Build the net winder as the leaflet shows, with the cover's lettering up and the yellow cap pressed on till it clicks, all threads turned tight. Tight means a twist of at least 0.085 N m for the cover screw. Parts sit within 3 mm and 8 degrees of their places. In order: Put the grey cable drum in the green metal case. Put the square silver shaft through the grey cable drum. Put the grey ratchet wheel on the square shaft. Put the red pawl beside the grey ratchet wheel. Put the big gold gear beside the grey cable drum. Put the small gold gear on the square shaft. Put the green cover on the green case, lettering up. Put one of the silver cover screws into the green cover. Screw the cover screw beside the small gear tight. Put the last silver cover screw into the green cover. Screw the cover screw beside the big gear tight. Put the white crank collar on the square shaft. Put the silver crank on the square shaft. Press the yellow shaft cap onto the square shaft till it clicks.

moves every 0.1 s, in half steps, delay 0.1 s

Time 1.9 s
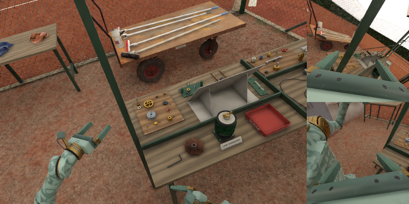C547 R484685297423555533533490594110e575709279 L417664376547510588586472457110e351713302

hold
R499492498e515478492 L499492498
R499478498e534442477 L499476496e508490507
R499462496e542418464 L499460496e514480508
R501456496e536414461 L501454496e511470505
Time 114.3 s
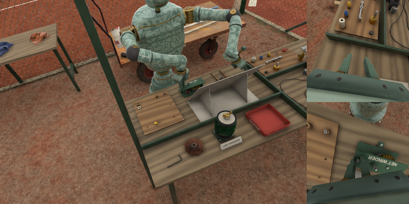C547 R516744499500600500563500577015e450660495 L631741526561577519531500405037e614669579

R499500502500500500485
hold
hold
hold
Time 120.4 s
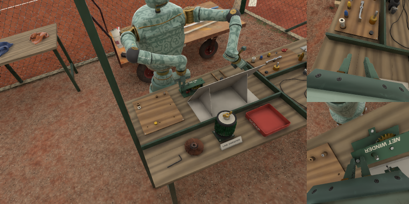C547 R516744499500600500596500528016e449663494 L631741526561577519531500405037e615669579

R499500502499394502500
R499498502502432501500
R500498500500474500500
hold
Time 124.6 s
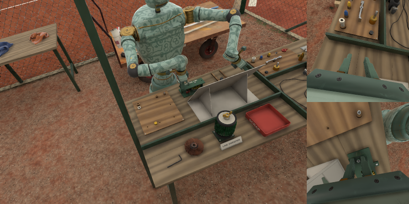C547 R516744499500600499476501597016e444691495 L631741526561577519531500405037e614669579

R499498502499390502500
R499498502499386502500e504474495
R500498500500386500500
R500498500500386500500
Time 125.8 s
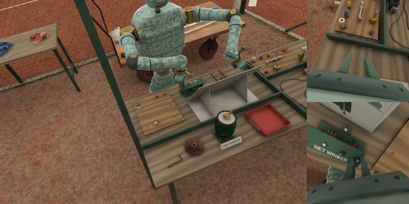C547 R516744499500600499468500405016e446673493 L631741526561577519531500405037e614669579

R500498500499386502500
R499500502500388500500
R499500502500388500500
R498498499500386500500
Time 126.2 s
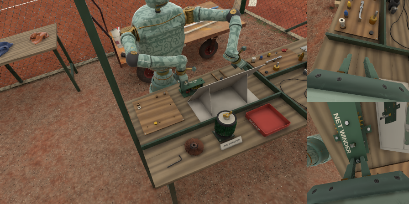C547 R516745499500600499548500412016e447668493 L631741526561577519531500405037e614669579

R500498500500386500500
R499498502500386500500
R499498502499386502500
R499498502499386502500
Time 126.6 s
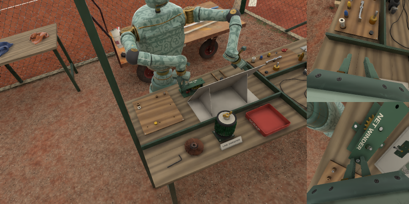C547 R516744499500600499597500477016e448664494 L631741526561577519531500405037e614669579

R499500502500386500500
R500500500500386500500
R500498500500388500500
R499498502499394502500
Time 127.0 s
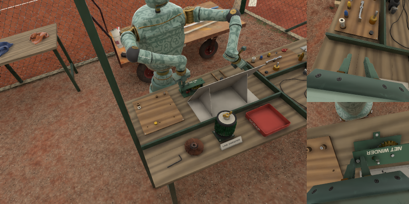C547 R516744499500600500582500557016e450661495 L631741526561577519531500405037e614669579

R499500502499432502500
R500500500500474500500
hold
R497498501500502500484
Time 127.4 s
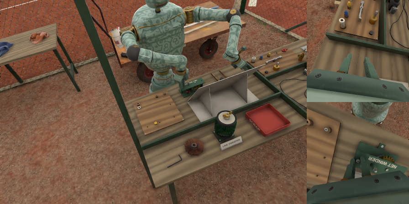C547 R516744499500600500561500579016e450660495 L631741526561577519531500405037e615669579

R499498502
hold
hold
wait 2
R500498500500546500500
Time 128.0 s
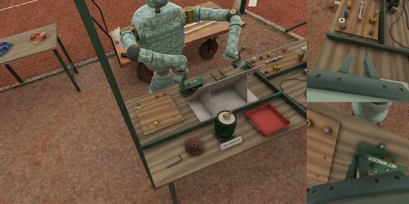C547 R516744499500600500562500579008e450660495 L631741526561577519531500405037e615669579

R500498500500592500500
R500498500501612498500e493522495
R500498500501614498500
R500498500501614498500
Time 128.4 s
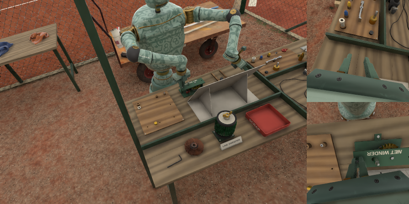C547 R516744499499600500593501536008e449662494 L631741526561577519531500405037e615669579

R500498500500612500500
R498498499500614500500
R498498499498614499500
R498498499498614499500
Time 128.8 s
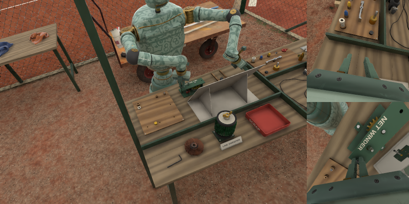C547 R516744499500600500590500455008e448666494 L631741526561577519531500405037e614669579

R498498499500614500500
R498498499500614500500
R498498499500614500500
R498498499500614500500
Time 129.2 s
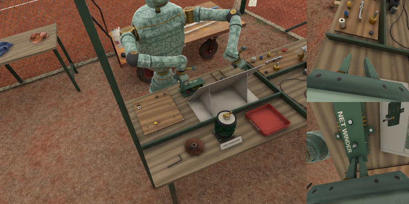C547 R516745499500600500517500401008e447670493 L631741526561577519531500405037e615669579

R498498499500612500500
R498498499500612500500
R498498499500614500500
R498498499498614499500
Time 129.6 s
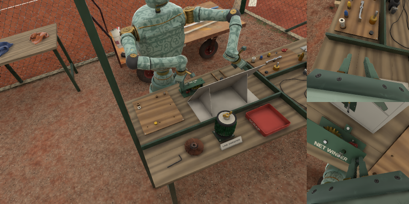C547 R516745499500600500447500415008e446674493 L631741526561577519531500405037e615669579

R498498499498614499500
R498498499500614500500e495532502
R498498499500614500500
R498498499500614500500
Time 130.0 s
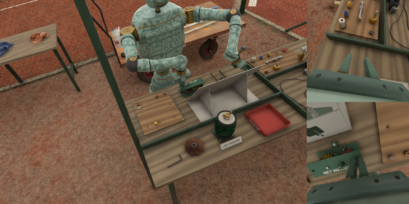C547 R516745499500600500400500493008e445681493 L631741526561577519531500405037e614669579

R498498499500614500500
R498498499501614498500
R498498499501614498500
R498498499500612500500
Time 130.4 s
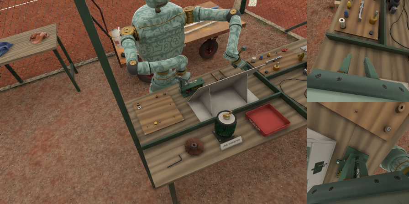C547 R516745499500600500428500569008e444687494 L631741526561577519531500405037e614669579

R498498499500606500510
R499498497500568500507
R500500500
hold
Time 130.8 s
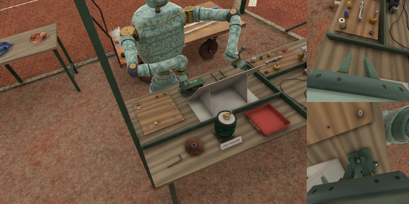C547 R516744499500600500481500598015e444691495 L631741526561577519531500405037e614669579

R501500503500492500500
R499500502500454500500
R499498502500412500500
R499498502500390500500
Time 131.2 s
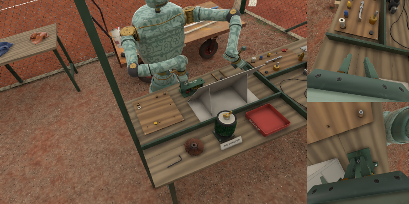C547 R516745499500600500460500592015e444688494 L631741526561577519531500405037e614669579

R499498502500386500500
R500498500498386499500
R500498500498386499500
R499498502500386500500
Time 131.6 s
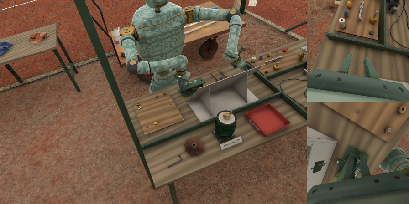C547 R516745499500600500409500541015e444683494 L631741526561577519531500405037e614669579

R499498502499386502500
R499498502500388500500
R499498502500388500500
R499500502500386500500
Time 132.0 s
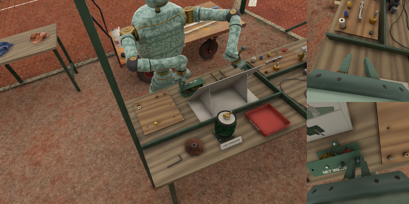C547 R516745499500600500413500451015e445676493 L631741526561577519531500405037e614669579

R499500502500386500500
R500498500500386500500
R500498500500386500500
R500498500500388500500
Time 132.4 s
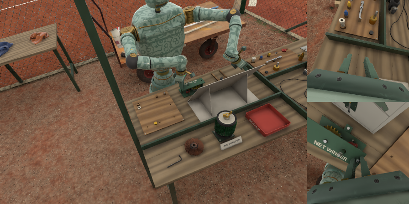C547 R516745499500600500478500402015e447671493 L631741526561577519531500405037e614669579

R499500502500388500500
R499500502500386500500
R499498502500386500500
R500498500500386500500
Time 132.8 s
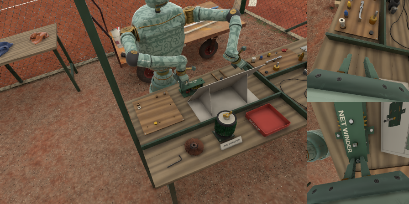C547 R516745499500600500557500418015e448666494 L631741526561577519531500405037e614669579

R500498500500386500500
R499500502500386500500
R499498502500394500500
R500498500500434500500
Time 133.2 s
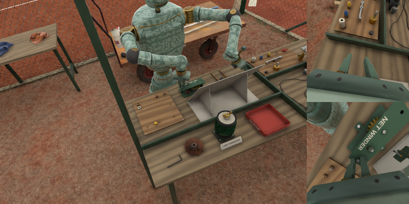C547 R516745499500600500599500487015e449663494 L631741526561577519531500405037e614669579

R500500500500476500500
R497500501
R497500501500500500485
hold
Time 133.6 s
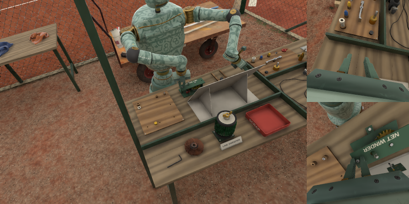C547 R516745499500600500600500507013e449663494 L631741526561577519531500405037e614669579

hold
hold
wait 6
R497500501500542500500
R497500501500586500500e491516496
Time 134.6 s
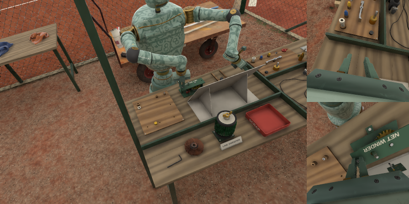C547 R516745499500600500600500507009e449663494 L631741526561577519531500405037e614669579

R497500501500604500500
R497500501500604500500
R498500499500604500500
R498498499500606500500
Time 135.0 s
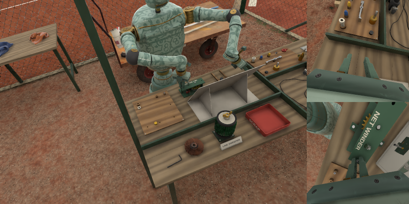C547 R516745499500600500582500443009e448666494 L631741526561577519531500405037e615669579

R498498499500606500500
R498498499500604500500
R498498499500604500500
R498498499500604500500
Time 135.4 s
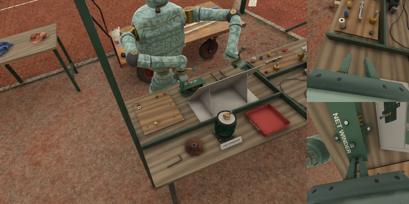C547 R516745499500600500519500402009e447669493 L631741526561577519531500405037e614669579

R498498499498604499500
R501498498498600499500
R500500500500482500500
hold
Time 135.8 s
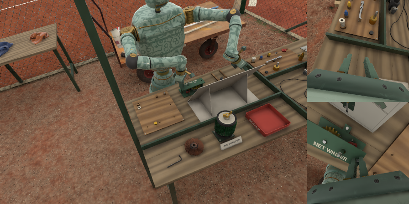C547 R516745499500600500446500416009e446673493 L631741526561577519531500405037e614669579

hold
hold
hold
R497500501500542500500
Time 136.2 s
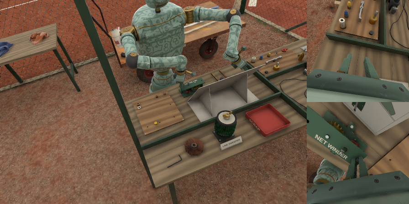C547 R516745499500600500470500405009e446672493 L631741526561577519531500405037e614669579

R498500499500584500500
R500500500500602500500
R500498500500600500500
R498500499500578500500
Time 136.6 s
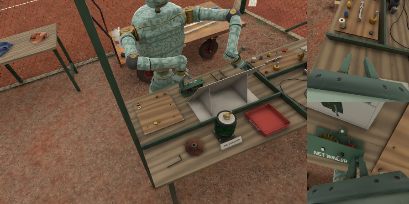C547 R516745499500600500423500437009e445675493 L631741526561577519531500405037e614669579

R498500499500550500500
R498500499499538502500
R498500499499536502500
R498500499500534500500
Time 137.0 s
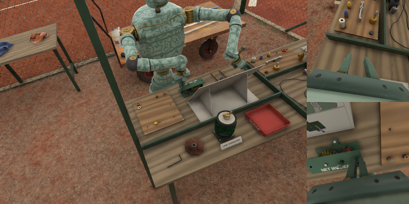C547 R516745499500600500404500470009e445677493 L631741526561577519531500405037e614669579

R496500498500538500500
R496500498500562500500
R496500498499584502500
R496500500499574502500
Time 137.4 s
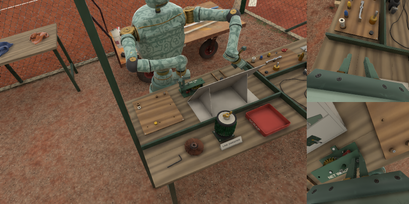C547 R516745499500600500400500508009e445680493 L631741526561577519531500405037e614669579

R497500501500552500500
R497500501500538500500
R497500501502534501500
R497500501502534501500
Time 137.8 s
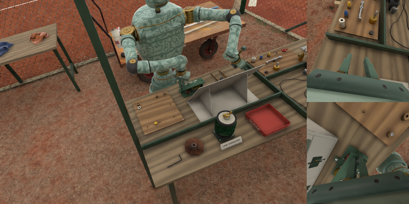C547 R516745499500600500411500545009e444683493 L631741526561577519531500405037e614669579

R497500501500538500500
R497500501499562502500
R497500503499582502500
R497500501500558500500
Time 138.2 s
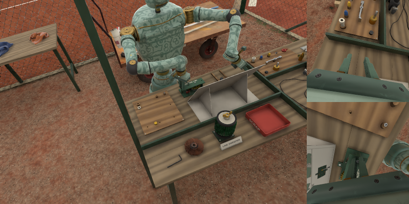C547 R516745499499600500434500575008e444685494 L631741526561577519531500405037e614669579

R499500502502524501500
hold
R499500502500500500500
hold
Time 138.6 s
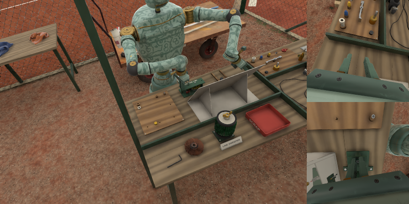C547 R516745499499600500449499586009e444686494 L631741526561577519531500405037e614669579

hold
R499500502500516500500
R499500502500530500500
R499500502500538500500
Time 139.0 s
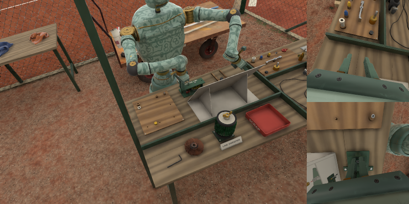C547 R516745499500600500455500589009e444687494 L631741526561577519531500405037e614669579

R499500502500536500500
R499500502500528500500
R499500502500518500500
R499500502500514500500
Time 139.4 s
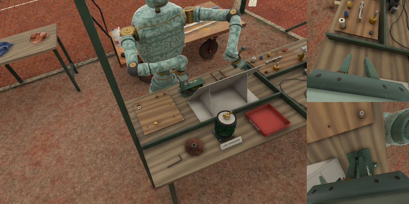C547 R516745499499600500475500597009e444688494 L631741526561577519531500405037e614669579

R499500502500514500500
R499500502500512500500
R500500500500514500500
R500500500500522500500
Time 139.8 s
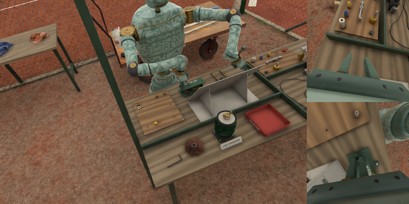C547 R516745499499600500486500599009e444689495 L631741526561577519531500405037e614669579

R500500500500530500500
R500500500500522500500
hold
hold
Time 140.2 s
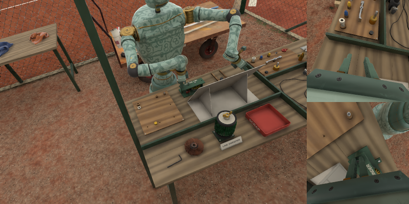C547 R516745499499600500502500600008e444690495 L631741526561577519531500405037e614669579

R500500500500500500510
R500500500500500500507
hold
hold
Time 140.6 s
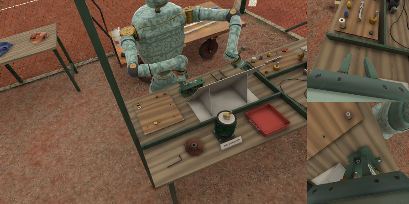C547 R516745499499600500502500600016e444691495 L631741526561577519531500405037e614669579

hold
hold
R497500501500500500485
hold
hold
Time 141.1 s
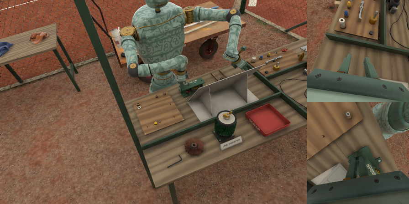C547 R516745499499600500502500600009e444691495 L631741526561577519531500405037e614669579

hold
hold
R500498500
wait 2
R500500500500500500510
R500500500500500500507
R499498502
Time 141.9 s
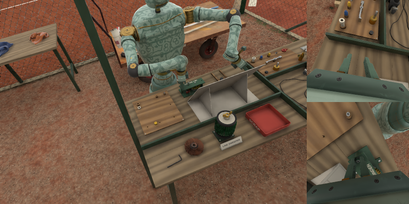C547 R516745499499600500502500600018e444691495 L631741526561577519531500405037e614669579

hold
hold
hold
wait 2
R499500502500478500500
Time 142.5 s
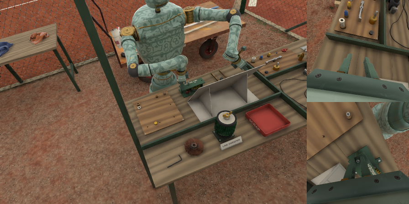C547 R516745499499600500502500600016e444690495 L631741526561577519531500405037e614669579

R499500502500436500500
R498500499500406500500
R500498500500396500500
R500498500500396500500
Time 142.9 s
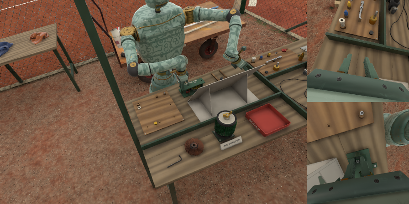C547 R516745499499600500454499589016e444686494 L631741526561577519531500405037e614669579

R499498502500420500500
R499500502500460500500
hold
hold
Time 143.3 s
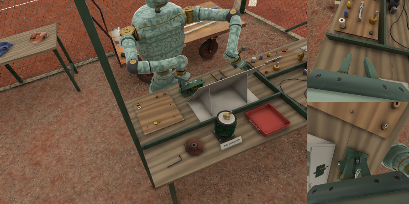C547 R516745499499600500420499559016e445683494 L631741526561577519531500405037e614669579

R497498501
hold
hold
R500500500
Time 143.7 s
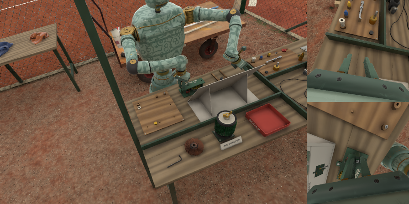C547 R516745499499600500420499559016e445683494 L631741526561577519531500405037e614669579

hold
R500500500500500500484
R499498502
hold
hold
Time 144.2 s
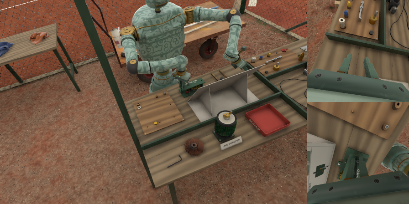C547 R516745499499600500420499559009e445683494 L631741526561577519531500405037e615669579

R499498502
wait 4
R499498502500506500500
R499498502500516500500
R499498502500526500500
R497498501501530498500
